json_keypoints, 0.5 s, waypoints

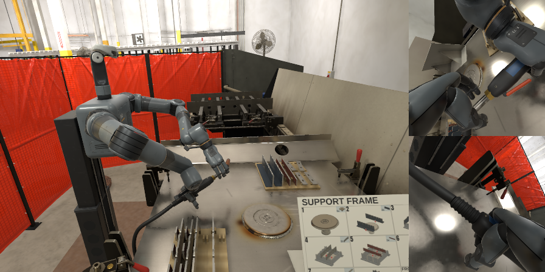R 420 -170 47, 27 11 -96, -41 91 -1, 3, tips 17 9 124, 23 30 93, 6 27 81, -12 31 81. L 556 -113 166, 30 28 -91, -37 92 16, 45, tips 17 -16 123, 26 -78 125, 6 -77 125, -15 -78 121. Base. Camera 423 -1101 714, 7 94 -34, 99 -10 -5
{"right": {"points": [387.2, -183.2, 162.1, 424.9, -180.5, 47.6, 415.2, -159.1, 47.3], "thumb": [16.9, 8.9, 123.8], "index": [22.8, 30.3, 93.0], "middle": [5.6, 27.4, 81.1], "ring": [-11.9, 30.6, 81.0]}, "left": {"points": [519.9, -146.1, 275.6, 543.7, -83.1, 171.1, 567.4, -142.6, 160.8], "thumb": [17.2, -16.1, 123.2], "index": [26.4, -77.8, 124.6], "middle": [5.6, -77.3, 124.8], "ring": [-15.4, -78.0, 120.6]}, "base": [0.0, 0.0, 0.000]}

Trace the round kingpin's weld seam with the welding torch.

{"right": {"points": [386.3, -183.0, 164.7, 424.5, -179.7, 50.4, 415.4, -159.5, 50.1], "thumb": [16.8, 9.8, 123.9], "index": [22.8, 29.9, 92.5], "middle": [5.6, 27.1, 78.8], "ring": [-12.0, 28.5, 74.5]}, "left": {"points": [549.0, -121.2, 335.8, 566.8, -78.0, 220.6, 592.1, -137.7, 220.3], "thumb": [17.1, -16.3, 123.2], "index": [26.6, -78.5, 124.6], "middle": [5.6, -77.5, 124.8], "ring": [-15.4, -78.1, 120.4]}, "base": [0.1, 0.0, 0.000]}
